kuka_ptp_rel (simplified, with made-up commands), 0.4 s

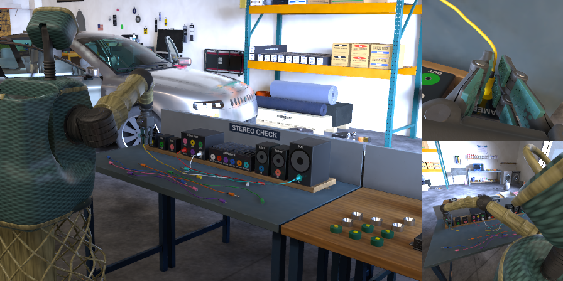R joints 108 -19 31 44 -26 -67 50, 910 230 66, 0 0 -100, 19 98 0, 11. Torso joints 669. Camera -1291 -1556 711, 83 51 -22, 53 -85 1

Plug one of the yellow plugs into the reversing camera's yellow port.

PTP_REL {A1 -0.23, A2 -0.03, A3 -0.02, A4 -0.32, A5 0.04, A6 -0.22, A7 -0.15}
GRIP(30.3)
